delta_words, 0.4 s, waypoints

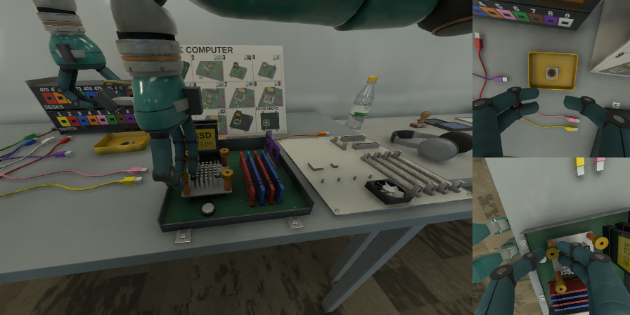R -89 164 202, 0 100 1, 3 -1 100, 18, tips 0 -18 146, 12 17 146, -12 18 146. L -337 110 408, -3 100 9, 98 1 20, 33, tips 0 26 130, 12 -24 131, -12 -25 131. Base. Head -8 33. Camera 236, 0 54 84, 100 0 0

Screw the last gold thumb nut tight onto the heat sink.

R right 1 up 1 away 1 ccw 50 tipright 1 open 2t500499500i500500500m500501501 L right 0 tipaway 0 close 1t500500500i500500500m500500500 B500500500
